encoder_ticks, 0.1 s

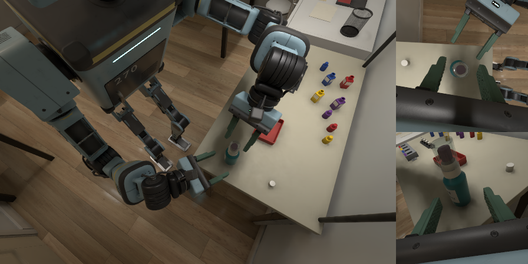R joints 41 10 -9 111 -113 75 -46, 506 -64 868, 33 88 -35, 94 -35 0, 69. L joints 102 21 -61 93 88 -85 157, 523 -3 974, -1 -50 -87, -100 0 1, 51. Torso joints 389. Base. Camera 596 -216 1442, -33 31 -89, 76 65 -6
2513,2158,1950,3314,757,2902,1519,69,3208,2291,1350,3111,3045,1077,3837,51,389,0,0,2048

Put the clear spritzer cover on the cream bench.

2522,2122,1903,3274,712,2862,1509,64,3178,2298,1339,3119,3022,1099,3827,49,389,0,0,2048
